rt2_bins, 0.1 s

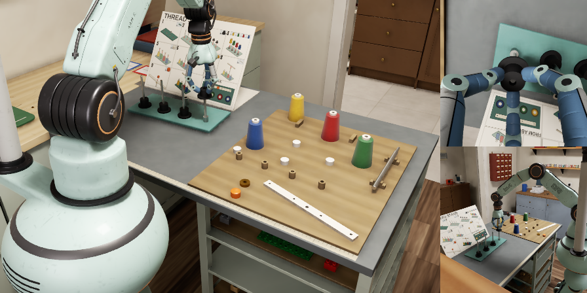R 554 141 137, -1 -3 -100, 20 98 -3, 24, tips 0 -21 146, 17 9 146, -17 9 146. Base. Camera -457 -629 707, 69 49 -53, 57 -82 -2

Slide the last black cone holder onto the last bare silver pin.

0 128 128 127 128 128 128 239 128 128 128 128 128 128 128 128 128 128 128 128
